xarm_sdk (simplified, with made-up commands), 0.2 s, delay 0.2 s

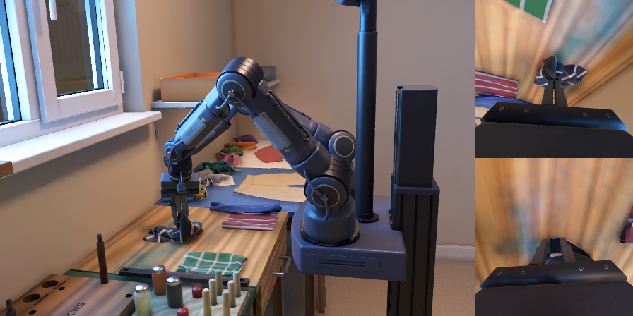R 577 -61 783, -2 0 -100, -99 -14 2, 26. L 514 82 883, 17 -33 -93, 95 32 6, 2. Base. Camera -9 1355 1353, 25 -94 -23, -97 -25 -4
right.set_servo_cartesian([576.7, -61.4, 783.1, 178.7, 0.1, -81.7])
right.set_gripper_position(201)
left.set_servo_cartesian([513.9, 82.3, 882.8, 176.2, 21.5, 107.4])
left.set_gripper_position(19)
base.move(0.0, 0.0, 0.0)

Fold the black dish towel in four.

right.set_servo_cartesian([577.3, -59.3, 776.5, 178.3, 0.0, -84.8])
left.set_servo_cartesian([514.0, 82.5, 882.7, 176.2, 21.5, 107.4])
left.set_gripper_position(41)
base.move(-0.2, 0.0, 0.0)
